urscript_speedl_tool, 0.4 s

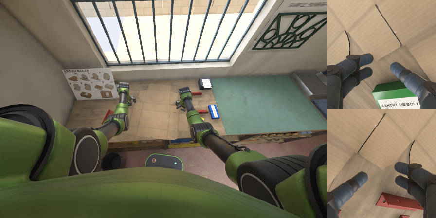R 151 890 492, -20 94 26, -59 -33 74, 40, tips 0 -29 145, 12 27 147, -12 27 147. L -296 893 536, 24 95 19, -71 31 -63, 25, tips 0 22 146, 12 -20 146, -12 -20 146. Base. Camera 948, 0 88 47, 100 0 0

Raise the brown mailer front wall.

speedl(in_tool([0.000, 0.001, 0.001, 0.00, 0.00, 0.00]), a=5) # right
rq_move(174) # right
set_thumb([0.000, 0.000, 0.000]) # right
set_index([0.000, 0.000, 0.000]) # right
set_middle([0.000, 0.000, 0.000]) # right
speedl(in_tool([-0.005, 0.004, -0.002, 0.01, 0.00, 0.02]), a=5) # left
rq_move(204) # left
set_thumb([0.000, 0.000, 0.000]) # left
set_index([0.000, 0.000, 0.000]) # left
set_middle([0.000, 0.000, 0.000]) # left
set_base([0.000, 0.000, 0.000])
